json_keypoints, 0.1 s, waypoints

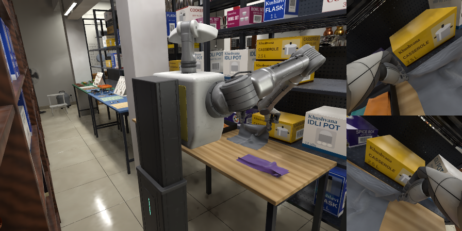R 680 35 119, 2 5 -100, 100 0 2, 0, tips 17 41 136, 19 53 135, 7 49 68, -11 47 60. L 673 254 99, 3 -6 -100, -100 0 -3, 0, tips 19 -53 133, 17 -66 135, 7 -49 67, -11 -47 60. Base. Camera -484 -735 597, 50 82 -28, 84 -54 -6
{"right": {"points": [676.8, 28.7, 238.4, 669.6, 34.6, 118.4, 689.6, 34.7, 118.9], "thumb": [16.8, 41.1, 135.6], "index": [18.6, 53.0, 134.9], "middle": [6.9, 48.8, 67.6], "ring": [-10.8, 46.9, 60.2]}, "left": {"points": [669.9, 260.7, 218.9, 663.2, 254.0, 98.9, 683.2, 254.0, 99.4], "thumb": [19.1, -53.3, 133.2], "index": [16.7, -66.3, 134.8], "middle": [7.0, -48.6, 67.5], "ring": [-10.7, -47.0, 60.0]}, "base": [0.0, 0.0, 0.000]}

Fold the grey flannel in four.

{"right": {"points": [664.6, 27.9, 255.7, 659.0, 34.1, 135.6, 679.0, 34.1, 136.3], "thumb": [19.9, 66.2, 126.0], "index": [22.2, 32.7, 125.4], "middle": [6.9, 48.8, 67.5], "ring": [-10.8, 46.2, 60.3]}, "left": {"points": [656.8, 262.7, 234.4, 651.4, 256.6, 114.2, 671.8, 256.5, 115.0], "thumb": [20.8, -67.9, 126.3], "index": [19.6, -49.6, 129.0], "middle": [6.9, -47.6, 69.0], "ring": [-10.7, -46.4, 60.4]}, "base": [0.0, 0.3, 0.000]}
